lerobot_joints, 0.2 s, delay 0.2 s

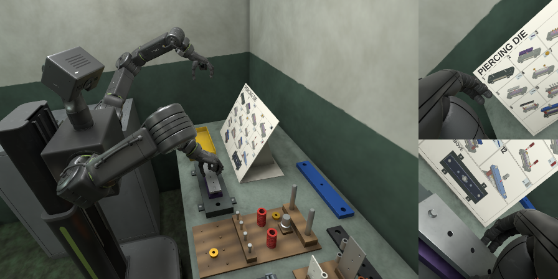R joints 123 13 -126 124 67 -68 113, 445 -33 64, 0 -13 -99, 100 0 1, 38, tips 13 11 104, 21 61 106, 6 62 105, -9 36 47, -19 35 42. L joints 151 62 -121 99 -81 79 -148, 500 328 334, 0 0 -100, -100 0 0, 65, tips 13 0 104, 20 -78 105, 5 -78 105, -8 -34 56, -18 -33 50. Torso joints 610. Base. Camera 357 -743 680, 11 83 -54, 98 -19 -9
{"right_j1.pos": 123.3, "right_j2.pos": 13.4, "right_j3.pos": -125.7, "right_j4.pos": 123.9, "right_j5.pos": 66.8, "right_j6.pos": -68.4, "right_j7.pos": 112.7, "right_grip.pos": 47, "right_thumb_x.pos": 13.4, "right_thumb_y.pos": 10.8, "right_thumb_z.pos": 104.4, "right_index_x.pos": 20.8, "right_index_y.pos": 61.3, "right_index_z.pos": 105.6, "right_middle_x.pos": 6.0, "right_middle_y.pos": 61.7, "right_middle_z.pos": 105.1, "right_ring_x.pos": -8.9, "right_ring_y.pos": 35.9, "right_ring_z.pos": 46.8, "right_little_x.pos": -18.5, "right_little_y.pos": 34.8, "right_little_z.pos": 42.5, "left_j1.pos": 150.5, "left_j2.pos": 62.3, "left_j3.pos": -120.7, "left_j4.pos": 98.6, "left_j5.pos": -80.6, "left_j6.pos": 79.0, "left_j7.pos": -147.6, "left_grip.pos": 81, "left_thumb_x.pos": 12.6, "left_thumb_y.pos": -0.5, "left_thumb_z.pos": 104.4, "left_index_x.pos": 20.5, "left_index_y.pos": -78.2, "left_index_z.pos": 105.2, "left_middle_x.pos": 5.0, "left_middle_y.pos": -78.0, "left_middle_z.pos": 105.0, "left_ring_x.pos": -8.5, "left_ring_y.pos": -33.7, "left_ring_z.pos": 55.5, "left_little_x.pos": -17.9, "left_little_y.pos": -32.9, "left_little_z.pos": 50.0, "t1.pos": 609.9, "forward.pos": 0.0, "left.pos": 0.0, "turn_left.pos": 0.0}

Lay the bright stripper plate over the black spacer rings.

{"right_j1.pos": 123.1, "right_j2.pos": 13.7, "right_j3.pos": -125.9, "right_j4.pos": 124.3, "right_j5.pos": 66.4, "right_j6.pos": -68.5, "right_j7.pos": 113.1, "right_grip.pos": 29, "right_thumb_x.pos": 16.2, "right_thumb_y.pos": 42.2, "right_thumb_z.pos": 95.4, "right_index_x.pos": 18.6, "right_index_y.pos": 44.8, "right_index_z.pos": 101.2, "right_middle_x.pos": 5.1, "right_middle_y.pos": 48.0, "right_middle_z.pos": 100.1, "right_ring_x.pos": -9.1, "right_ring_y.pos": 36.1, "right_ring_z.pos": 46.5, "right_little_x.pos": -18.2, "right_little_y.pos": 34.8, "right_little_z.pos": 42.4, "left_j1.pos": 150.6, "left_j2.pos": 62.4, "left_j3.pos": -120.7, "left_j4.pos": 98.7, "left_j5.pos": -80.6, "left_j6.pos": 79.0, "left_j7.pos": -147.6, "left_grip.pos": 81, "left_thumb_x.pos": 12.7, "left_thumb_y.pos": 0.1, "left_thumb_z.pos": 104.4, "left_index_x.pos": 20.4, "left_index_y.pos": -78.9, "left_index_z.pos": 105.1, "left_middle_x.pos": 5.1, "left_middle_y.pos": -77.9, "left_middle_z.pos": 105.1, "left_ring_x.pos": -8.6, "left_ring_y.pos": -33.6, "left_ring_z.pos": 54.9, "left_little_x.pos": -17.4, "left_little_y.pos": -33.0, "left_little_z.pos": 49.3, "t1.pos": 610.1, "forward.pos": 0.2, "left.pos": 0.0, "turn_left.pos": 0.0}
